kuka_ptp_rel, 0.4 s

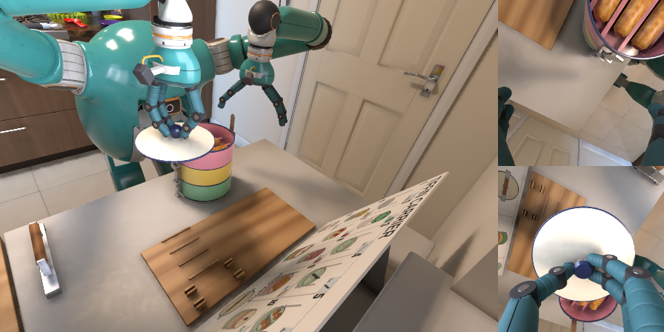R joints 144 66 -82 102 -61 98 40, 458 -121 1043, 1 0 -100, -87 -50 -1, 13, tips 0 -15 145, 12 16 146, -12 15 146. L joints 132 74 -69 126 -63 95 -67, 379 143 985, 1 -1 -100, -87 -49 -1, 126, tips 0 91 135, 12 -90 136, -12 -91 136. Torso joints 357. Camera 862 -325 1283, -58 58 -57, 64 76 12

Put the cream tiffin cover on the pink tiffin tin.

R: PTP_REL {A1 4.64, A2 -9.92, A3 1.57, A4 2.12, A5 4.19, A6 -3.13, A7 12.84}
R: GRIP(0.0)
L: PTP_REL {A1 0.15, A2 -0.02, A3 0.06, A4 -0.08, A5 0.10, A6 0.11, A7 0.02}
SET_torso({t1 -0.9})
